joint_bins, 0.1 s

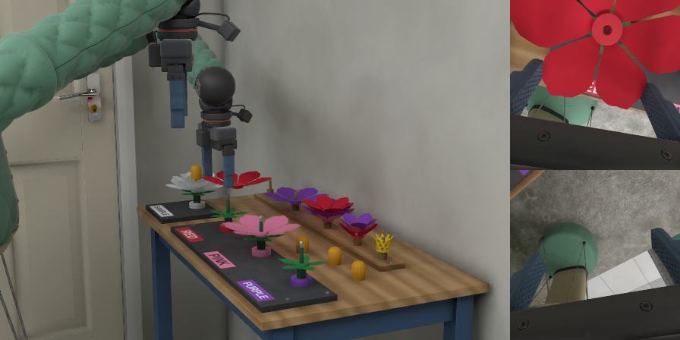R joints 115 72 -85 124 -67 108 -123, 547 -372 362, 0 0 -100, 0 -100 0, 110. L joints 116 48 -115 127 100 -76 99, 605 164 135, 1 1 -100, 42 -91 0, 102. Torso joints 542. Camera 612 -1721 565, 4 98 -21, 100 -4 -1

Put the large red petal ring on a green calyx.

128 128 128 128 128 128 128 255 128 126 129 130 127 128 128 209 128
